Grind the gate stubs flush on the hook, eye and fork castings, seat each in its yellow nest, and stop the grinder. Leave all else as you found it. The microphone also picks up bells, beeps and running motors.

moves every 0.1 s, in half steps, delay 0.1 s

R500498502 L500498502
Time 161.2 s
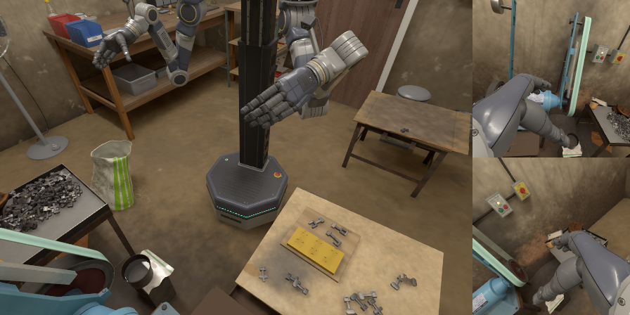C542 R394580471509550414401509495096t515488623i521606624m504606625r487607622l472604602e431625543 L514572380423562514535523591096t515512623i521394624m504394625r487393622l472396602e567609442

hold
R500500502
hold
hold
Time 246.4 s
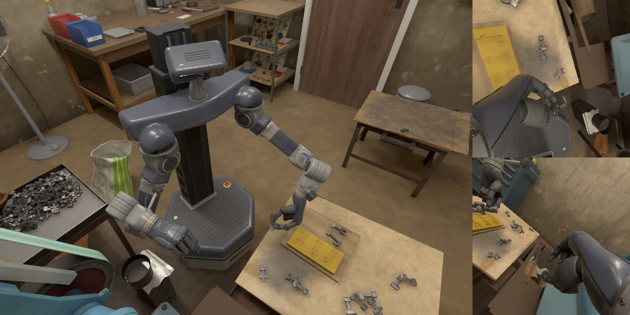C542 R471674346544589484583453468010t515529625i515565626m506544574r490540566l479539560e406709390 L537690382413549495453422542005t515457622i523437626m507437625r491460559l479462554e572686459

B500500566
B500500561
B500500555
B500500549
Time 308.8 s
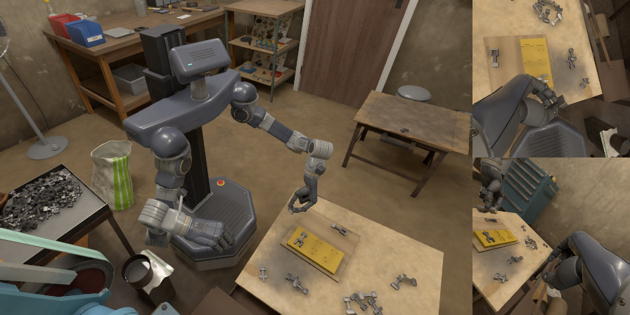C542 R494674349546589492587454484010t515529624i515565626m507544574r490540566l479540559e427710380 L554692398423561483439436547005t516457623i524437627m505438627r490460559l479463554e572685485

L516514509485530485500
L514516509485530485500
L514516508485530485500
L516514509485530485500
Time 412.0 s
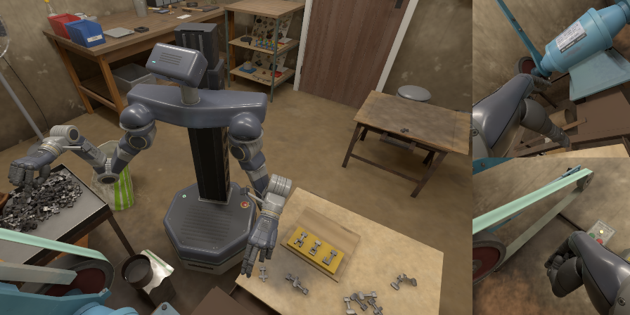C542 R346637370481561423503422438000t521544580i518548625m506544574r490540566l478538560e354699453 L513683342484591462535542584096t515512623i524394624m506394625r490459566l479461560e535715418

R447420478469526508500
R449420477471526508500
R449420477471526508500
R449420477469526508500
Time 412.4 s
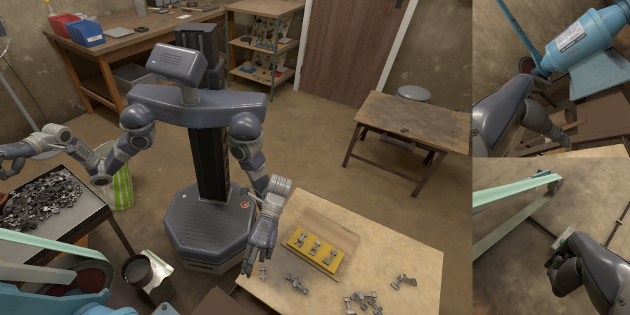C542 R333619365463542417497410456000t521544580i518548625m506544574r490540566l478538560e350695446 L513683342484591462535542584096t515512623i524394624m506394625r490459566l479461560e535715418

R449422477469524508500
R449422477469524508500
R448420475469526508500
R448422474471526508500
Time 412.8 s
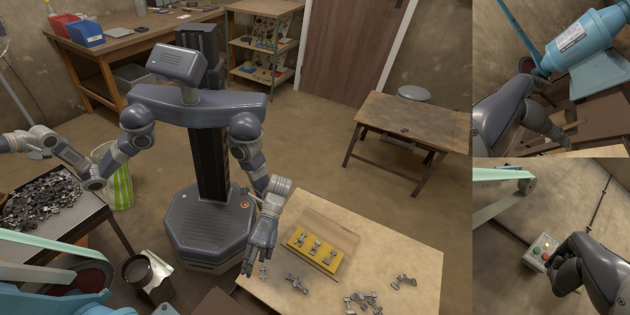C542 R321601360447520418497402478000t521544580i518548625m506544574r490540566l478538560e349690435 L513683342484591462535542584096t515512623i524394624m506394625r490459566l479461560e535715418

R447428470471526508500
R446438464471524508500
R450460455483516505500
R454478450
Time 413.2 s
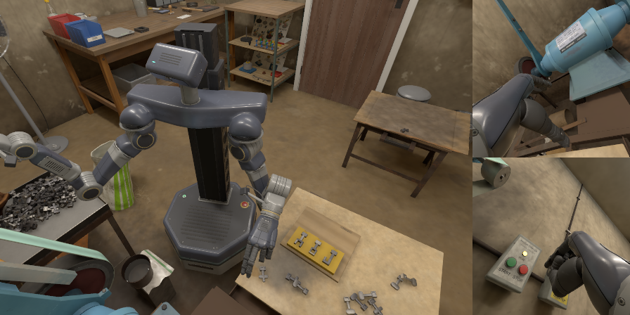C542 R309586352433501426500400498000t521544580i518548625m506544574r490540566l478538560e352684419 L513683342484591462535542584096t515512623i524394624m506394625r490459566l479461560e535715418

R453488446498502500500
R454496442
R453500438
R456500443
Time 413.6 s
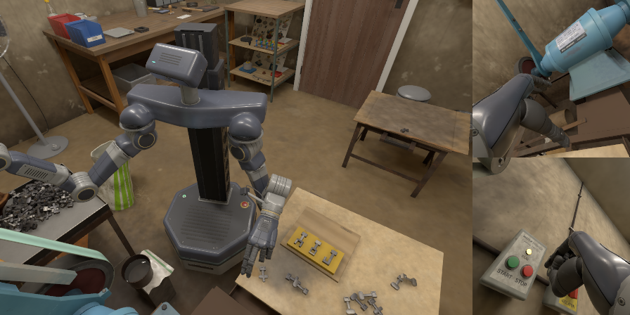C542 R298584340432500427500400499000t521544580i518548625m506544574r490540566l478538560e353678412 L513683342484591462535542584096t515512623i524394624m506394625r490459566l479461560e535715418

R473498467
hold
hold
hold
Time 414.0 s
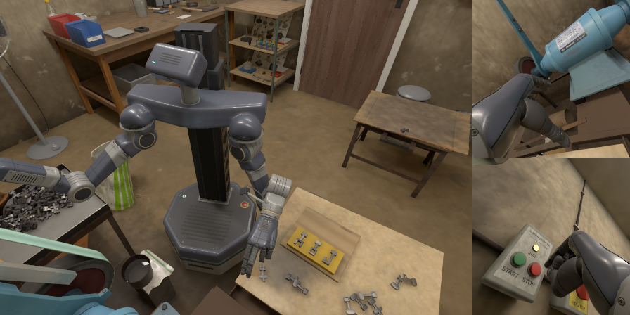C542 R293584333432500427500400500000t521544580i518548625m506544574r490540566l478538560e353673408 L513683342484591462535542584096t515512623i524394624m506394625r490459566l479461560e535715418

R500500502
hold
hold
R493496495
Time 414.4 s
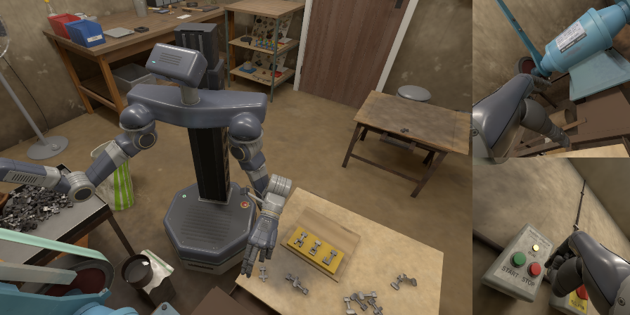C542 R293584333431500427500400500000t521544580i518548625m506544574r490540566l478538560e353673408 L513683342484591462535542584096t515512623i524394624m506394625r490459566l479461560e535715418

R478494482
R471494475498500500500
R475498476
R484498481
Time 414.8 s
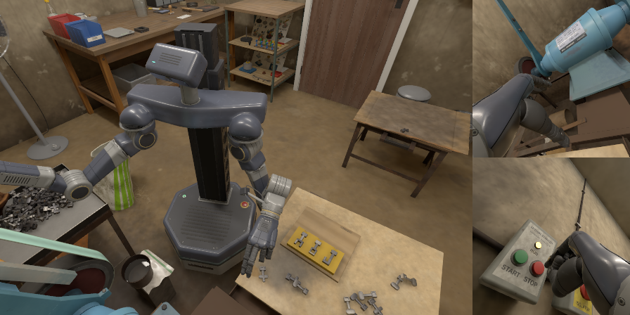C542 R289583330431500427500400500000t521544580i518548625m506544574r490540566l478538560e353670407 L513683342484591462535542584096t515512623i524394624m506394625r490459566l479461560e535715418

R491498483
R493498487
R492498491
R493498493
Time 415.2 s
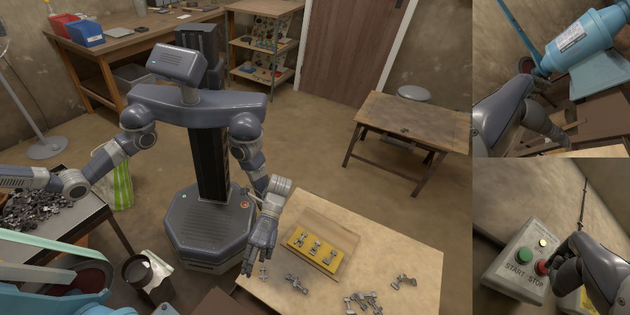C542 R286583325431499427500400500000t521544580i518547624m506544574r490540566l478538560e353666405 L513683342484591462535542584096t515512623i524394624m506394625r490459566l479461560e535715418

R493500493
R493502493
R492502491i499502501
Ri499503501
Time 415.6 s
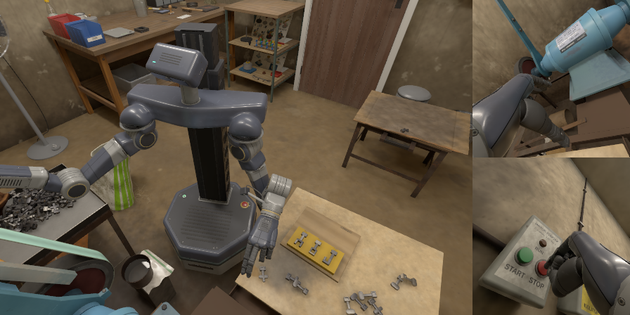C542 R285582325432499427501400501000t521544580i518544623m506544574r490540566l478538560e353665404 L514683342484591461535542584096t515512623i524394624m506394625r490459566l479461560e535715418

Ri499505502
R495506497i499505502
R500506502i499506502
R509504513i498507502
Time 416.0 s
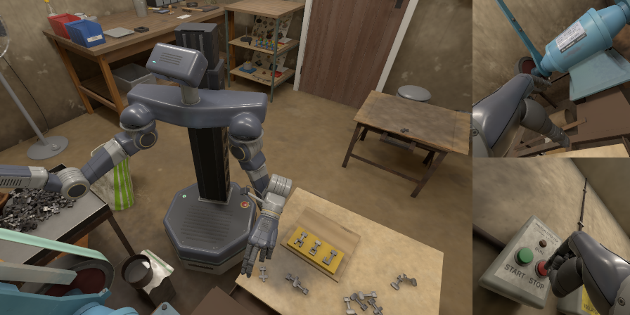C542 R285583325432499427501400501000t521544580i518545623m506544574r490540566l478538560e353665404 L514683342484591462535542584096t515512623i524394624m506394625r490459566l479461560e535715418

R518502527
R531500543i499506502
R542498559i499502501
R554496569i500499500e492542534
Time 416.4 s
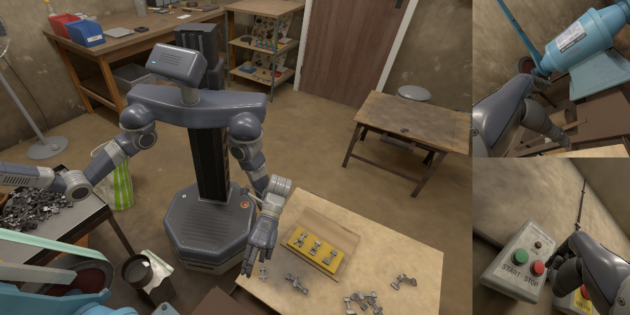C542 R289583329431500427500400500000t521544580i517548625m506544574r490540566l478538560e353670406 L513683342484591462535542584096t515512623i524394624m506394625r490459566l479461560e535715418

R560498578
R546498560
R521498526
R505500505
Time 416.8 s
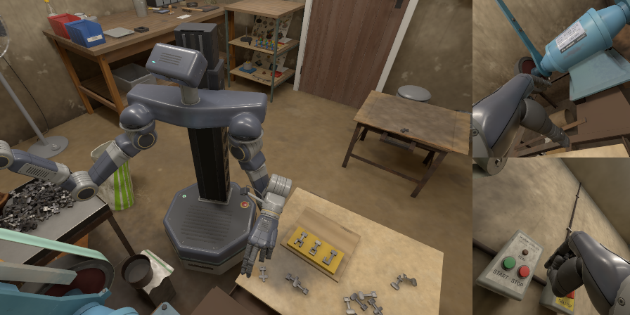C542 R300583345431499427500400501000t521544580i517547624m506544574r490540566l478538560e352678413 L513683342484591462535542584096t515512623i524394624m506394625r490459566l479461560e535715418

hold
R500498502
hold
hold
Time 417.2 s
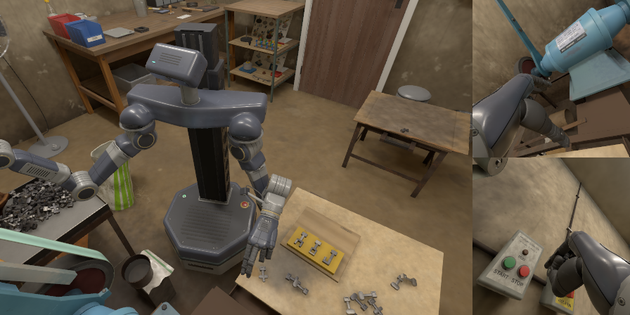C542 R300583344431500427500400500000t521544580i517547624m506544574r490540566l478538560e352679414 L513683342484591462535542584096t515512623i524394624m506394625r490459566l479461560e535715418

R500496502
hold
hold
hold
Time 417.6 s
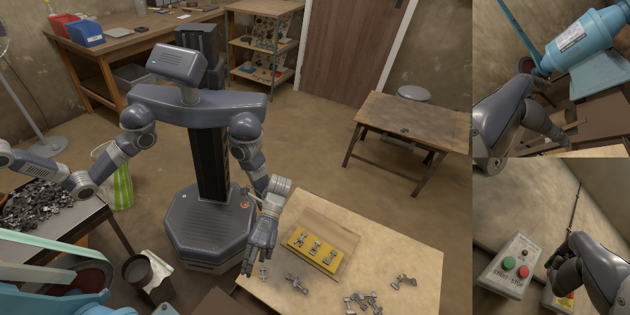C542 R300583345431500427500400500000t521544580i517547624m506544574r490540566l478538560e351678414 L513683342484591462535542584096t515512623i524394624m506394625r490459566l479461560e535715418

R528526517509492496500
R555554530519482492500
R564564536521478492500
R565566532523476491500
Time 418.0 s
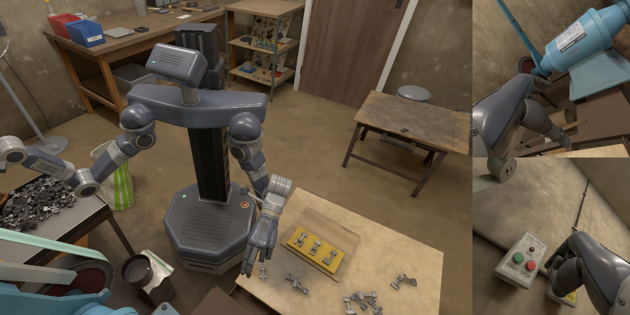C542 R308591348438508422497400492000t521544580i517547624m506544574r490540566l478538560e349682421 L513683342484591462535542584096t515512623i524394624m506394625r490459566l479461560e535715418

R565566530523476491500
R565566532523476491500
R565566532525476491500
R563566532525476491500
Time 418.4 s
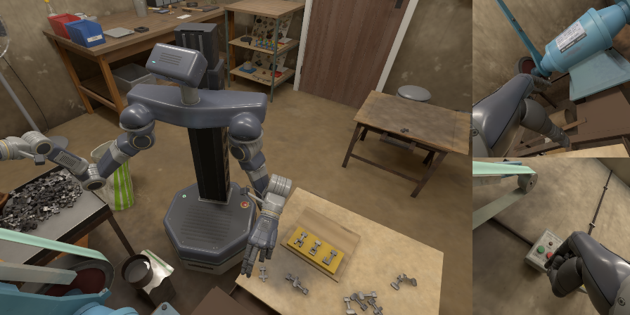C542 R320604354450523416494403477000t521544580i517547624m506544574r490540566l478538560e348689435 L513683342484591462535542584096t515512623i524394624m506394625r490459566l479461560e535715418

R563564532523476491500
R563564530523476491500
R563566530523476491500
R563566530523476491500
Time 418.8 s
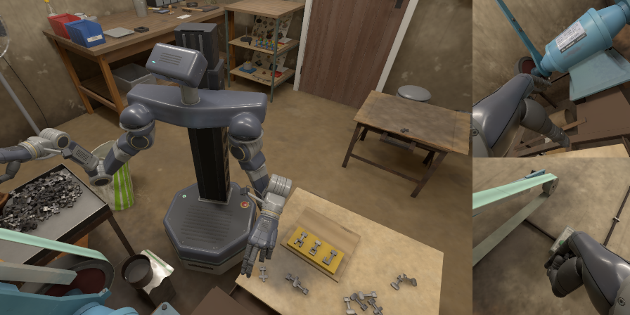C542 R335620360467540415494409460000t521544580i517547624m506544574r490540566l478538560e350694445 L513683342484591462535542584096t515512623i524394624m506394625r490459566l479461560e535715418

R563566530523476491500e515518536
R563566528525478491500e515518534
R563564528525478491500e518518527
R563564528523476491500e525520524
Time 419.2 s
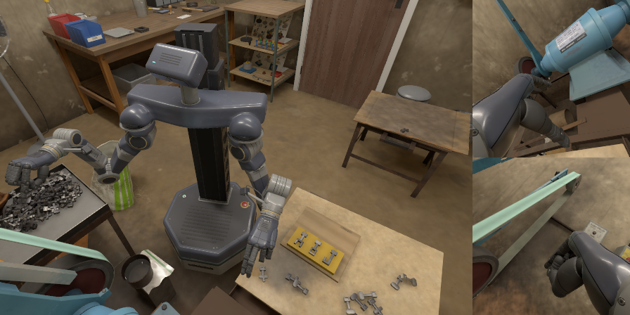C542 R349635367484556419497417444000t521544580i517547624m506544574r490540566l478538560e354699453 L513683342484591462535542584096t515512623i524394624m506394625r490459566l479461560e535715418

R563566528523476491500e529524521
R558562527521478492500e526522517
R536538517513486495500e514512509
hold
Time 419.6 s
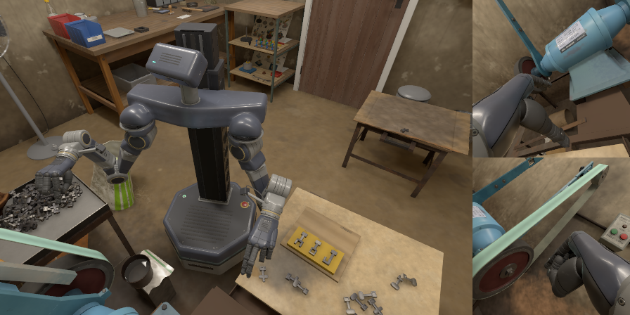C542 R364651374502570428503428430000t521544580i517547624m506544574r490540566l478538560e360705458 L514683342484591462535542584096t515512623i524394624m506394625r490459566l479461560e535715418

R502500502502500500500
hold
hold
hold
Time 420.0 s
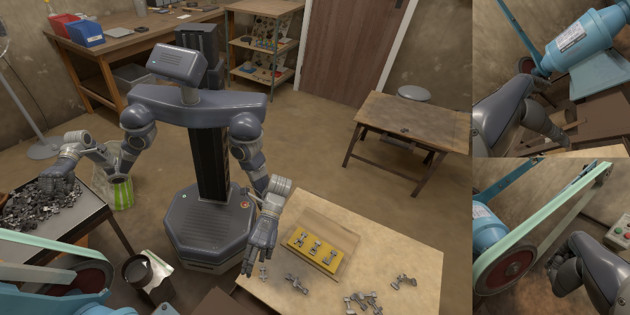C542 R365652374503571429503429429000t521544580i517547624m506544574r490540566l478538560e361705458 L513683342484591462535542584096t515512623i524394624m506394625r490459566l479461560e535715418

hold
hold
R500500500
hold
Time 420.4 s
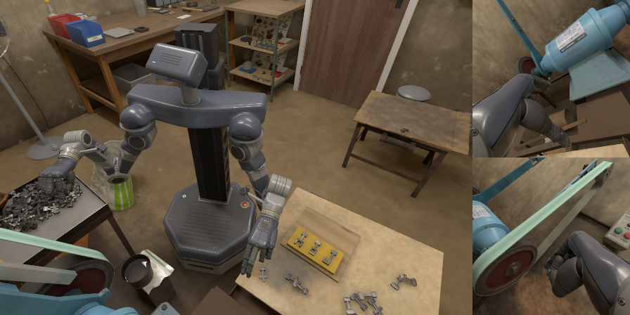C542 R365652374503571429503429429000t521544580i517547624m506544574r490540566l478538560e361705458 L513683342484591462535542584096t515512623i524394624m506394625r490459566l479461560e535715418

hold
hold
Rt500500501i500504501
Rt499499514i499513503m500501507r500499504
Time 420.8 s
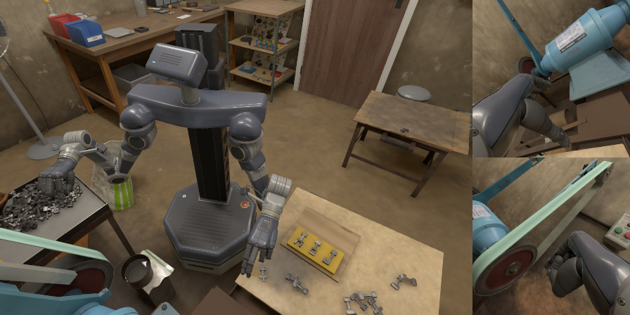C542 R365652374503571429503429429000t521544580i517547624m506544574r490540566l478538560e361705458 L513683342484591462535542584096t515512623i524394624m506394625r490459566l479461560e535715418

Rt497484536i499534505m499509530r500500523l501498512
Rt494457541i501546502m498537547r498524549l499508536
Rt495447526i503546497m498553540r498552549l495539546
Ri502526496m499546518r498563528l493561529
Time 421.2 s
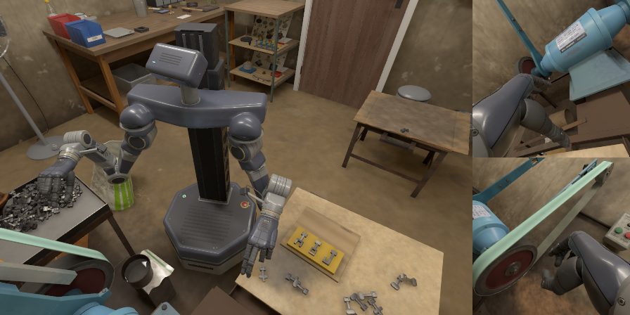C542 R365652374503571429503429429045t516516623i517586629m504566617r488551607l477540588e361705458 L513683342484591462535542584096t515512623i524394624m506394625r490459566l479461560e535715418

Rt500484498i503512496r500536506l496554505
Rt500495498i502504499m500513499r500515498l500524496
Rt500497499r500508498l501508496
Rl500505497
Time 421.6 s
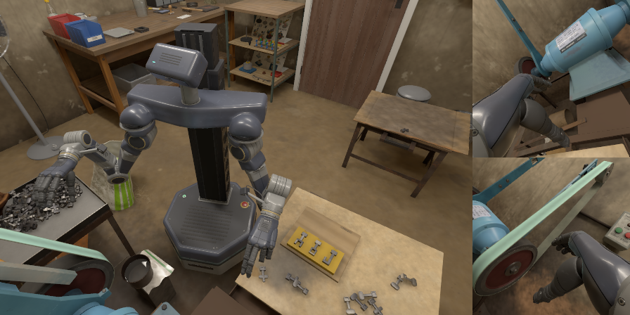C542 R365652374503571429503429429096t515489623i521606624m504604625r488601622l472600605e361705458 L513683342484591462535542584096t515512623i524394624m506394625r490459566l479461560e535715418

hold
hold
hold
hold
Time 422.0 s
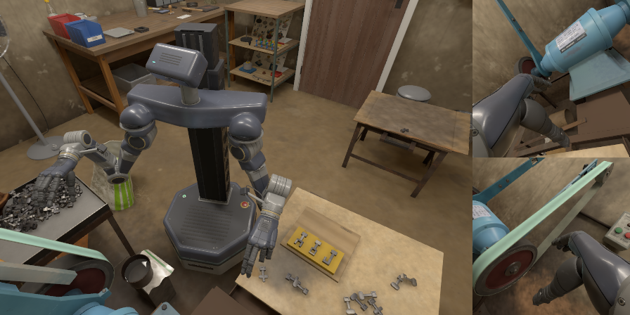C542 R365652374503571429503429429096t515487623i521606624m504606625r487607621l473602604e361705458 L513683342484591462535542584096t515512623i524394624m506394625r490459566l479461560e535715418

hold
hold
hold
hold
